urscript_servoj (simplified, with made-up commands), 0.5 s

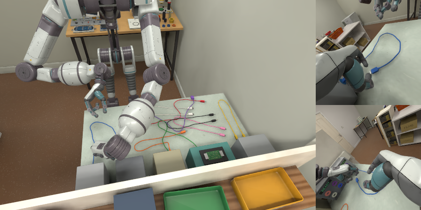R joints 35 43 -70 135 -28 -102 169, 505 -123 129, 82 32 -47, 26 -95 -19, 15, tips 21 33 153, 23 83 155, 9 54 92. L joints 69 3 -54 50 80 -87 -87, 719 -117 25, -2 1 -100, 52 85 0, 14, tips 24 -34 133, 26 -83 135, 9 -55 92. Torso joints 536. Base. Camera 1180 28 943, -63 17 -76, 21 98 4
right: servoj([0.6082, 0.7490, -1.2304, 2.3551, -0.4954, -1.7823, 2.9445])
right: rq_move(222)
right: set_thumb([0.021, 0.033, 0.153])
right: set_index([0.023, 0.083, 0.155])
right: set_middle([0.009, 0.054, 0.092])
left: servoj([1.1956, 0.0540, -0.9496, 0.8757, 1.3963, -1.5165, -1.5132])
left: rq_move(224)
left: set_thumb([0.024, -0.034, 0.133])
left: set_index([0.026, -0.083, 0.135])
left: set_middle([0.009, -0.055, 0.092])
set_torso([0.536])
set_base([0.000, 0.000, 0.0000])

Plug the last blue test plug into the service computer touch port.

right: set_middle([0.009, 0.054, 0.093])
left: servoj([1.1772, 0.0510, -0.9575, 0.8580, 1.3904, -1.5139, -1.5585])
left: set_index([0.025, -0.083, 0.135])
left: set_middle([0.009, -0.054, 0.092])
set_base([0.000, 0.000, 0.0001])
